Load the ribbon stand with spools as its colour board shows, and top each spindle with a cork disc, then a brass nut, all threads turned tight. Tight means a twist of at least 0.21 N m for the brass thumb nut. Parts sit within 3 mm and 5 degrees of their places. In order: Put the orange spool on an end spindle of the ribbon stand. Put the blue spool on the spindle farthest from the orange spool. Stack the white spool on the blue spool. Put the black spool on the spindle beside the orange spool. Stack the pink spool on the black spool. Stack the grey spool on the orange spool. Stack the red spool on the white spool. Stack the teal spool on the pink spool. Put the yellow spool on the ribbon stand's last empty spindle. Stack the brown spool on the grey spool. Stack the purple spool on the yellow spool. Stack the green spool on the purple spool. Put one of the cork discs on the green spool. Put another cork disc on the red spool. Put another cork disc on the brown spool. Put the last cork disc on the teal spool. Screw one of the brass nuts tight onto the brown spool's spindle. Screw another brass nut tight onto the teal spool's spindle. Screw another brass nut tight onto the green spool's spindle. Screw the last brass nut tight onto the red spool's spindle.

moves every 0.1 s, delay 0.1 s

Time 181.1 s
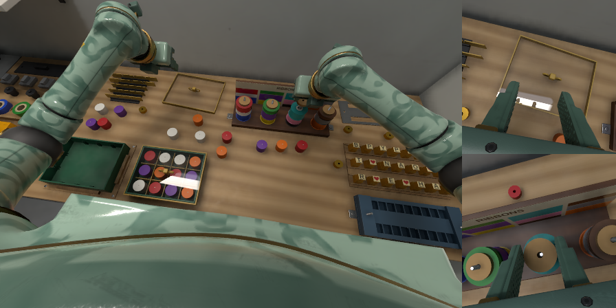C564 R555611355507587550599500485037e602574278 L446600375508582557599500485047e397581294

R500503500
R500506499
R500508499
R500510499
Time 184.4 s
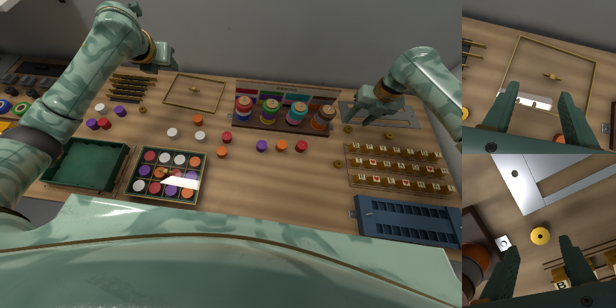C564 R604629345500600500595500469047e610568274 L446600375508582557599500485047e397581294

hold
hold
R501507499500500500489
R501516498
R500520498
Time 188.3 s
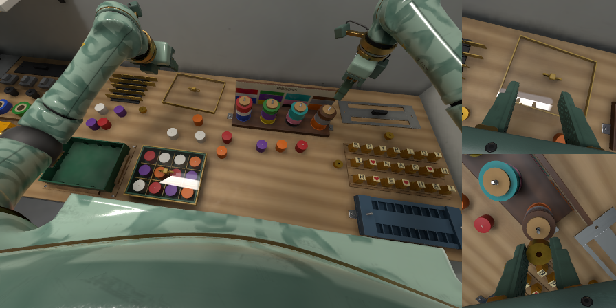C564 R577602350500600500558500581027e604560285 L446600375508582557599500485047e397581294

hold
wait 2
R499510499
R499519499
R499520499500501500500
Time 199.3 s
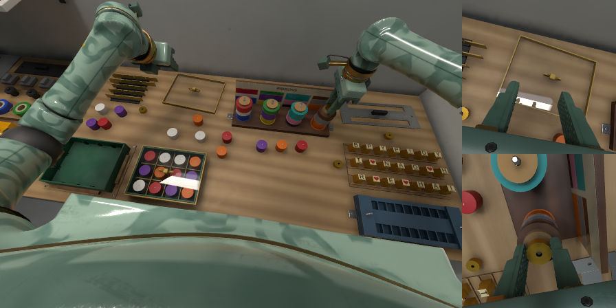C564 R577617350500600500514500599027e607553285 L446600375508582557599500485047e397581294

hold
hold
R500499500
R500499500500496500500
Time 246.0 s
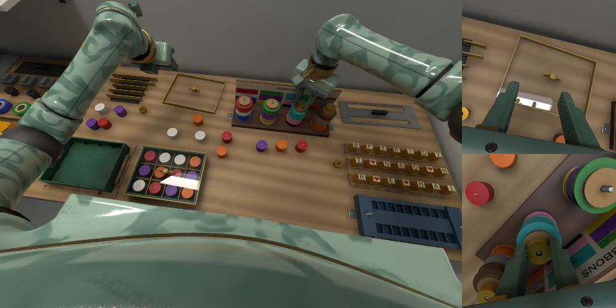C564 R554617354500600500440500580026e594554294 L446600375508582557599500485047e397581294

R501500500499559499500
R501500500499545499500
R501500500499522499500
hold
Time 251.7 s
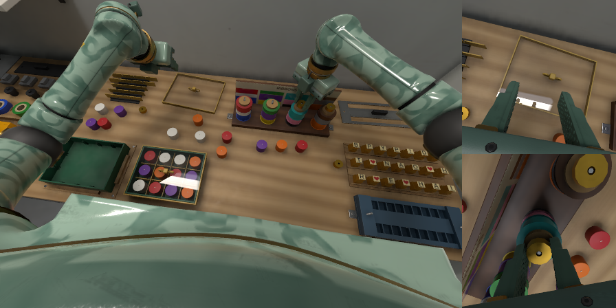C564 R554617354500600500535500406027e592563292 L446600375508582557599500485047e397581294

R500500500499558499500
R500500500499558499500
R500500500499559500500
R500500500500559500500
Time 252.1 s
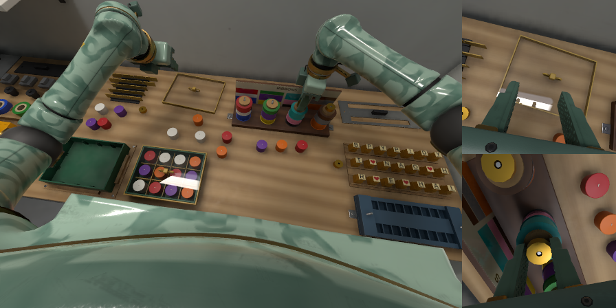C564 R555617354500600500460500408027e593561292 L446600375508582557599500485047e397581294

R500500500499558500500
R500500500499558500500
R500500501499559499500
R500500501500559499500
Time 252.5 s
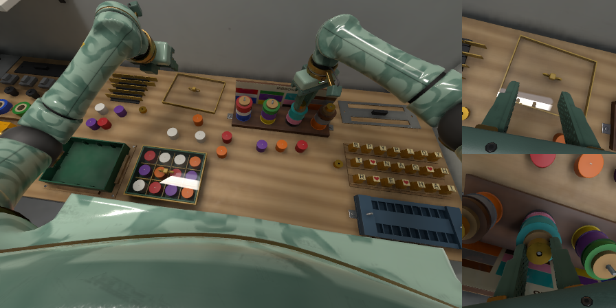C564 R554617353500600500401500483027e593558293 L446600375508582557599500485047e397581294

R500500501500559499500
R500500500500559500500
R500500500500558500500
R500500500500558500500
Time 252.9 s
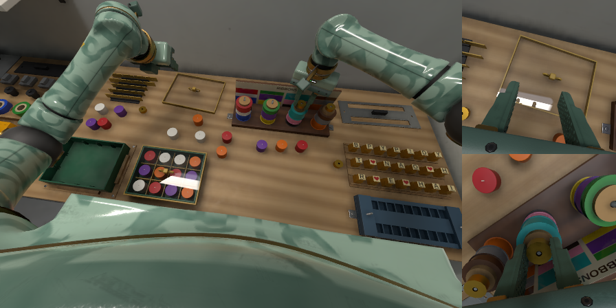C564 R554617354500600500418500557027e594555294 L446600375508582557599500485047e397581294

R500500500500558499500
R500500500499555499500
R500500500500534500500
R500499500500512500500
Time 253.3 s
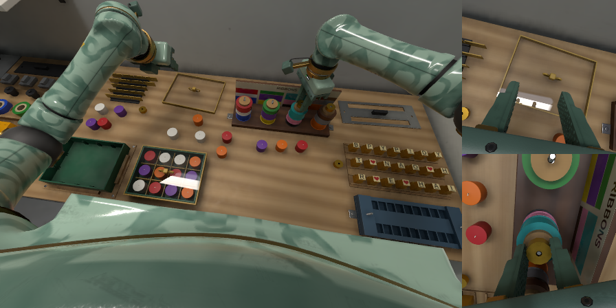C564 R554617354500600500495500600027e594552294 L446600375508582557599500485047e397581294

hold
hold
R500499500500500500510
hold
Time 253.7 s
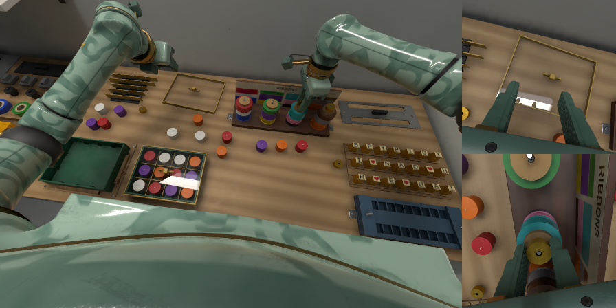C564 R554617353500600500500500600027e594552294 L446600375508582557599500485047e397581294

hold
R500500499
R500500499500496500500
R500500499500477500500
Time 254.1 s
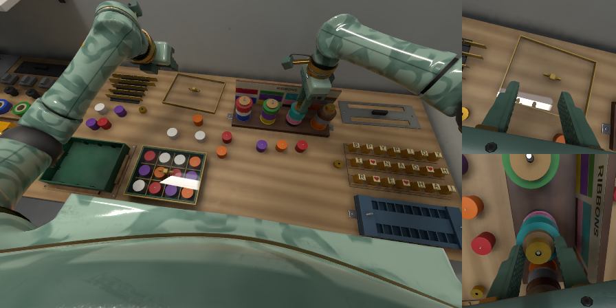C564 R554617354500600500499500600037e594552294 L446600375508582557599500485047e397581294

R500500500500456500500
R500500500500447500500
R500499500501446501500
R500499499501445501500
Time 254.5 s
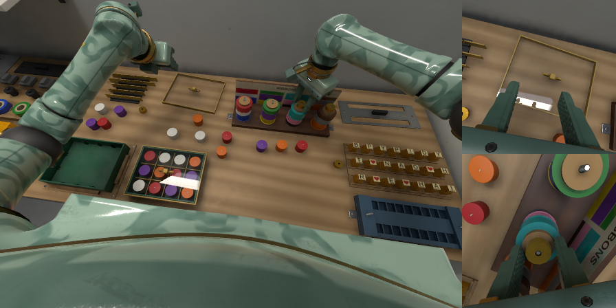C564 R554617354500600500432500573037e594555294 L446600375508582557599500485047e397581294

R501500499501445500500
R500500500500445500500
R500500500500445500500
R500499500501445500500
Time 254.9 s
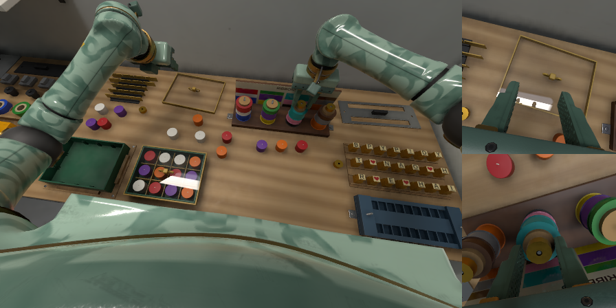C564 R555617354500600500400500499037e593558293 L446600375508582557599500485047e397581294

R500499499501446500500
R500500499500446500500
R500500500500445500500
R500500500500445501500
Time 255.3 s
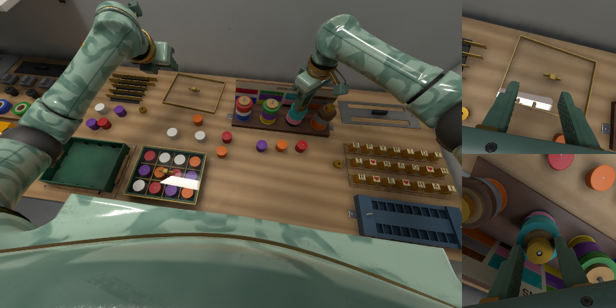C564 R554617354500600500426500433037e593560293 L446600375508582557599500485047e397581294

R500500499500446501500
R500499500501445500500
R499499500501445500500
R500499499501445500500
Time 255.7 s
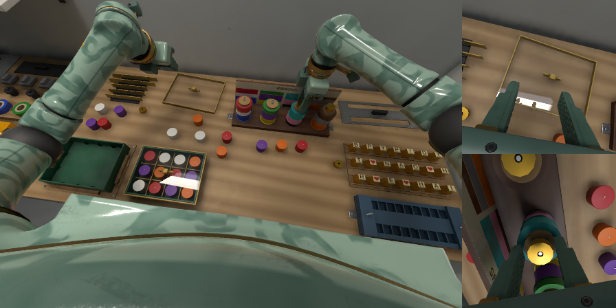C564 R554617354500600500509500400037e592563292 L446600375508582557599500485047e397581294

R500499499501445501500
R500500500500446501500
R500500500500450500500
R500500500501468500500
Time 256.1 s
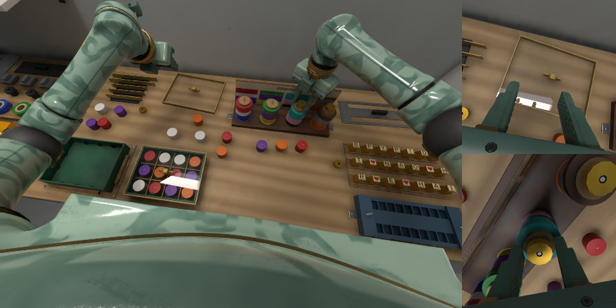C564 R554617354500600499578500437037e591565291 L446600375508582557599500485047e397581294

R500499499501488500500
hold
hold
R500500500500501500484
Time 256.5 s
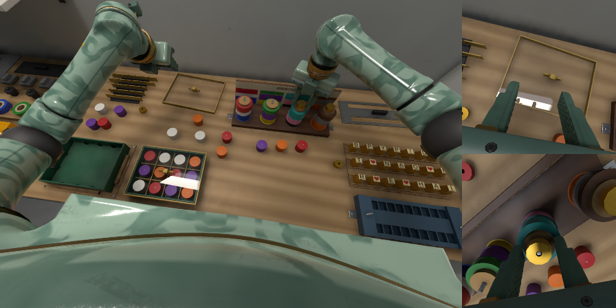C564 R554617353500600500584500446037e591565291 L446600375508582557599500485047e397581294

hold
hold
hold
R500499500500503500500
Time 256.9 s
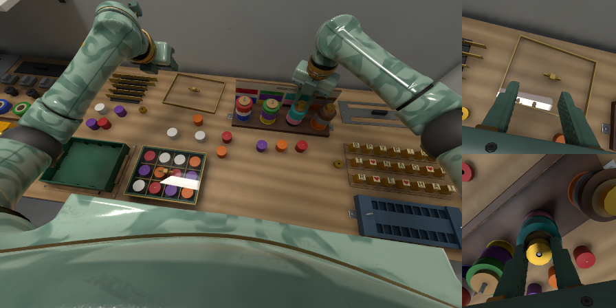C564 R554617354500600500584500446027e591565291 L446600375508582557599500485047e397581294

R500499500500521500500
R500499500500539500490
R500499500499548500500
R500499500499550500500
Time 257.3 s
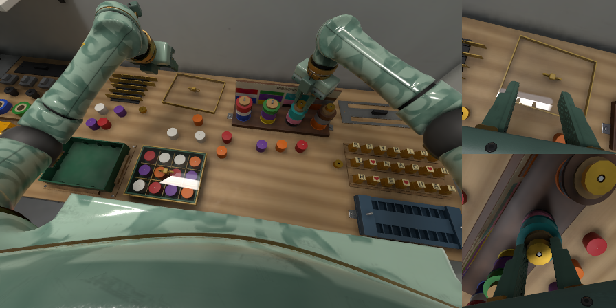C564 R555617354500600500549500413027e592564291 L446600375508582557599500485047e397581294

R500499500499550499500
R500499500499549499500
R500499500499549499500
R500499500500550499500
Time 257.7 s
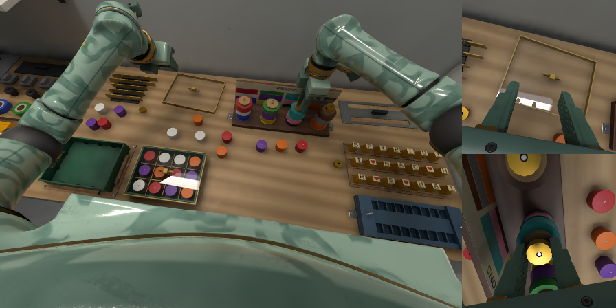C564 R555617353500600500476500403027e593561292 L446600375508582557599500485047e397581294

R500499500500550500500
R500499501500549500500
R500499501500550500500
R500499500499550500500
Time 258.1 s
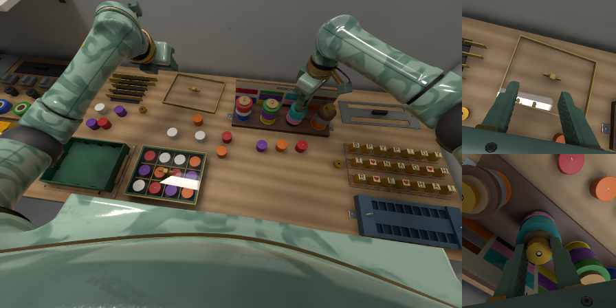C564 R554617354500600500422500437027e593560292 L446600375508582557599500485047e397581294

R501500500499550500490
R501500500499550500500
R501500500500550500500e500499501
R501500500500550499500
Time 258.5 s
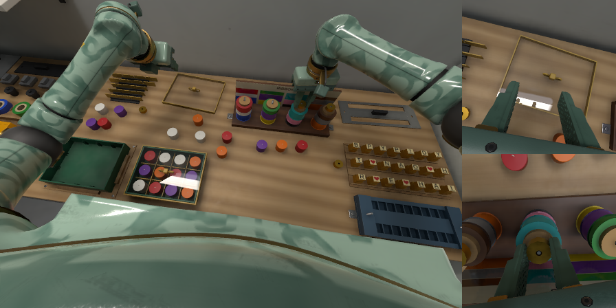C564 R554617354500600500400500506026e594557293 L446600375508582557599500485047e397581294

R500500500499551499500
R500499499499548500490
R500499499500530500490
R500499499500511500490
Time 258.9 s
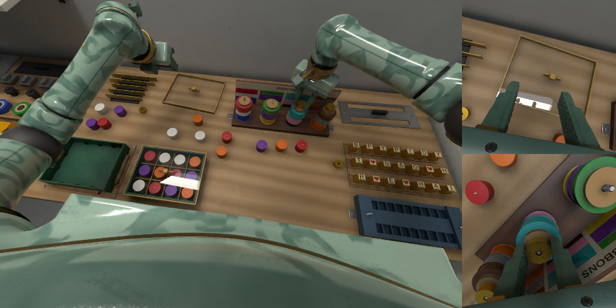C564 R555617354500600500429500570027e594556293 L446600375508582557599500485047e397581294

hold
hold
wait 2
R500499499500521500500
R500499499500542499500
